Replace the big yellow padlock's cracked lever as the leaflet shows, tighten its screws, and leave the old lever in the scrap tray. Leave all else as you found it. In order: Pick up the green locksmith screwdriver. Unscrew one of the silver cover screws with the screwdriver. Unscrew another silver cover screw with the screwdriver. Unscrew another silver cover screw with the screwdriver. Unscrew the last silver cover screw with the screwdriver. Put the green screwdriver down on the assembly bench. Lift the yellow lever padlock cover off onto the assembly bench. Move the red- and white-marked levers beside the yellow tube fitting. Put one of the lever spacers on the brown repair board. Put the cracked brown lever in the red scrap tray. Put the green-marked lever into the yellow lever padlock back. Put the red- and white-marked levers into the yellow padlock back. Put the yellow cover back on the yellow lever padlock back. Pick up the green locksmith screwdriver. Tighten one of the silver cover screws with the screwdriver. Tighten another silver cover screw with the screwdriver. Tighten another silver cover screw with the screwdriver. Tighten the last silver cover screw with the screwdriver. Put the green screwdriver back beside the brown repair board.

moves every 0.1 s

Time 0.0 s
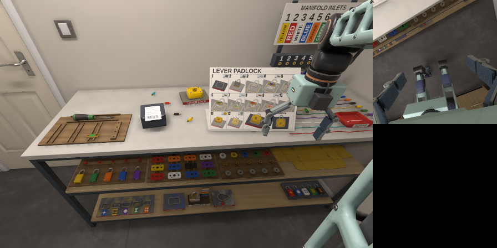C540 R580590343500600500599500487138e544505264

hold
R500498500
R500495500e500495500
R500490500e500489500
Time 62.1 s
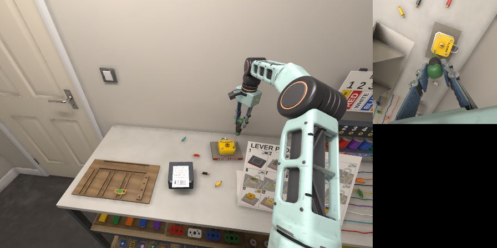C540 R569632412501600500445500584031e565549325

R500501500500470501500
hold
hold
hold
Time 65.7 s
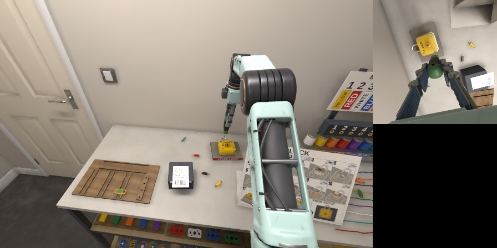C540 R553630412500600500496500400031e541543326

R502516500
R501510500500495500500
R500504500500477500500
R500502499500458499500
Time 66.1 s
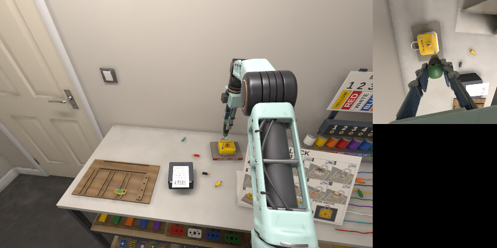C540 R554633412499600500521500402031e542544327

R501501500500449499500
R501501500500447500500
R501501500500446500500
R500501500500447499500
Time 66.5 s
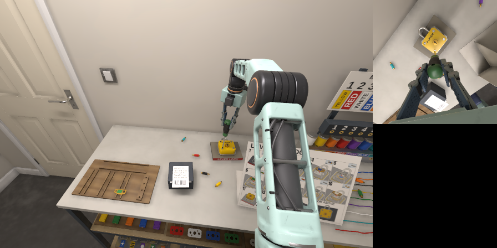C540 R553633412499600500585500447031e546544326

R500501500500447499500
R501501500500447500500
R501501500500448500500
R500501500500447500500
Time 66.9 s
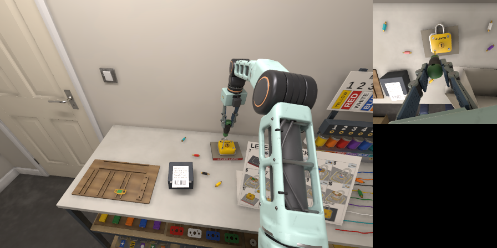C540 R554633412500600500599500514031e550545326

R500501500500447500500
R500501500500448500500
R500501500500447500500
R500501500500447500500
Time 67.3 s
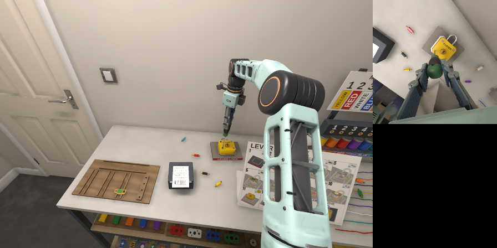C540 R554633412500600500559500581031e554545326

R500501500500447500500
R500501499500448500500
R500501499500447500500
R500501500500447500500
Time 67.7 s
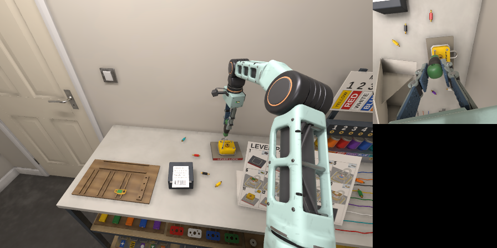C540 R554633412501600500473500596031e558546325

R500501500500447500500
R500501500500451500500
R500500500
R500497500499497500500
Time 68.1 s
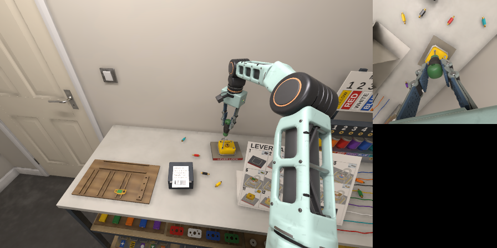C540 R554633412500600501428500570031e561547325

R500488500499505500500
R500480499500508500500
R499485500500525500500
R499494500500545500500
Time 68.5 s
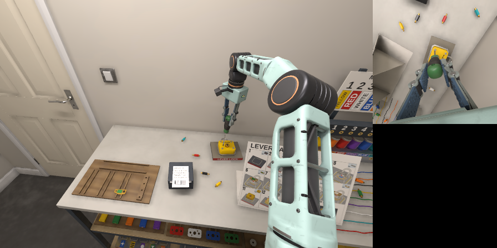C540 R553627412500600500451500587031e559545325

R500500501499553500500e494500500
R501499500500555500500
R501500500500555500500
R499500500500555500500
